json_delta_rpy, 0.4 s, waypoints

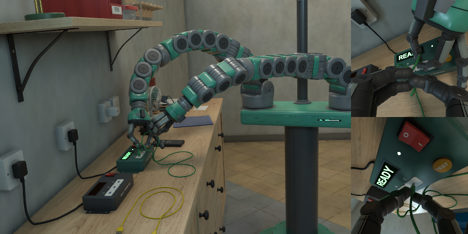R 808 -486 868, 52 27 -81, -73 64 -26, 41, tips 0 -5 144, 12 96 134, -12 9 147. L 806 -429 918, 40 -68 -62, -88 -9 -47, 0, tips 0 7 130, 12 -3 130, -12 -2 132. Camera 1986 240 1279, -88 -42 -22, -42 91 -8

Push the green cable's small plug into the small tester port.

{"right": {"position": {"x": 0.0, "y": 0.0, "z": -6.0}, "rotation": {"roll": 0.4, "pitch": 0.1, "yaw": 0.8}, "thumb": {"thumb_x": 0.0, "thumb_y": -4.7, "thumb_z": 0.9}, "index": {"index_x": 0.0, "index_y": 0.0, "index_z": -0.1}, "middle": {"middle_x": 0.0, "middle_y": -8.6, "middle_z": -3.9}}, "left": {"position": {"x": 0.1, "y": 0.1, "z": 0.2}, "rotation": {"roll": 0.3, "pitch": 0.2, "yaw": 0.1}, "thumb": {"thumb_x": 0.0, "thumb_y": -2.8, "thumb_z": -1.9}, "index": {"index_x": 0.0, "index_y": 0.7, "index_z": -0.4}, "middle": {"middle_x": 0.0, "middle_y": 4.0, "middle_z": -2.3}}}
